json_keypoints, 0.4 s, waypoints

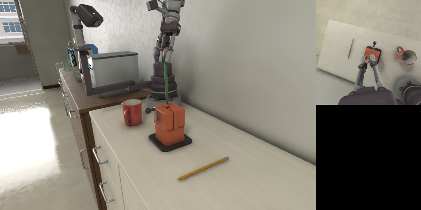R 293 -152 278, 24 -38 -90, -86 -50 -2, 7. Camera 822 -458 357, -83 43 -35, 47 88 -5
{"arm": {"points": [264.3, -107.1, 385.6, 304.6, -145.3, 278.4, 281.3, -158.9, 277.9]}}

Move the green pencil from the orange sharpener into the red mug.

{"arm": {"points": [182.4, -152.8, 380.6, 205.8, -197.9, 271.4, 185.5, -199.0, 269.4]}}
